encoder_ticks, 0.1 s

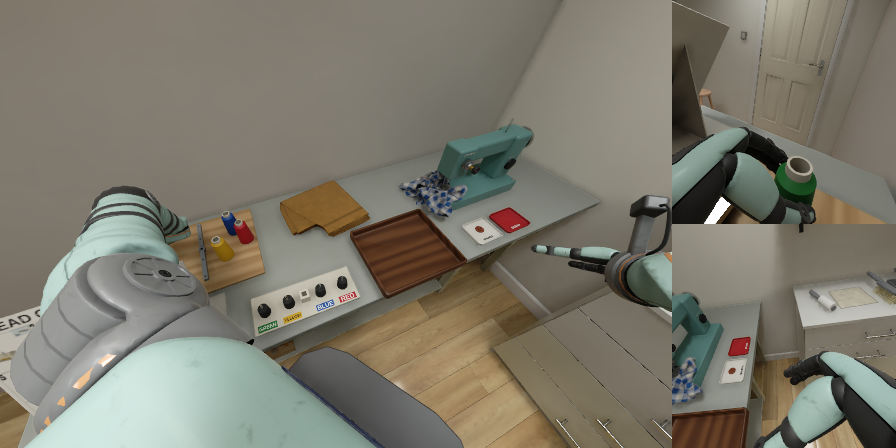R joints 74 71 -67 132 -158 94 -46, 470 -167 340, 45 59 -67, 49 -79 -36, 81, tips 13 -10 103, 18 89 104, 3 90 105. L joints 34 76 -117 47 -114 68 11, 63 829 88, -13 82 -56, 99 15 0, 41, tips 13 -9 105, 17 -62 105, 3 -62 106. Torso joints 334. Base. Head 32 47. Camera 82 44 682, 55 36 -76, 53 -85 -2
2887,2861,1289,3551,255,3118,1525,81,13,-10,103,18,89,104,3,90,105,2435,2918,717,2583,754,2827,2172,41,13,-9,105,17,-62,105,3,-62,106,334,0,0,2048,2412,2582

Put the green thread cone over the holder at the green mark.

2887,2861,1289,3551,255,3118,1525,81,13,-10,103,18,89,104,3,90,105,2435,2918,717,2583,754,2827,2172,40,13,-8,105,17,-56,105,3,-63,106,334,0,0,2048,2412,2582
